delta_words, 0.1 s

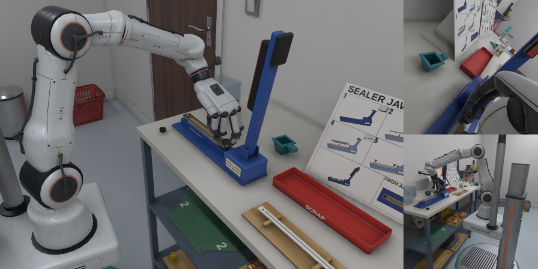R 75 593 971, 1 100 -1, 70 -1 -72, 38, tips 21 39 176, 34 99 179, 8 96 178, -14 57 93, -30 55 84. Base. Camera 670, 1 52 86, 100 -1 0

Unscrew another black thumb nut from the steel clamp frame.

R right 19 away 17 tipaway 0 close 4t500500500i500495499m500499500r500500500l501500500 B500500500
